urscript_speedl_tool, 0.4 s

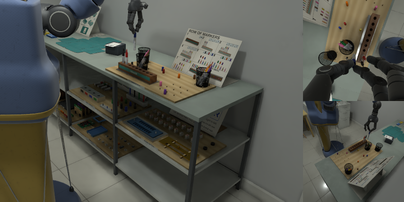R -79 380 1829, 5 100 0, -57 3 -82, 15, tips 0 -10 177, 15 45 178, -15 9 177. Base. Camera 1462, 2 43 90, 100 -4 0

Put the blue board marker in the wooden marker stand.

speedl(in_tool([0.025, 0.132, 0.049, 0.02, 0.03, -0.17]), a=5)
rq_move(254)
set_thumb([0.000, 0.000, 0.000])
set_index([0.000, 0.000, 0.000])
set_middle([0.000, 0.000, 0.000])
set_base([0.000, 0.000, 0.000])
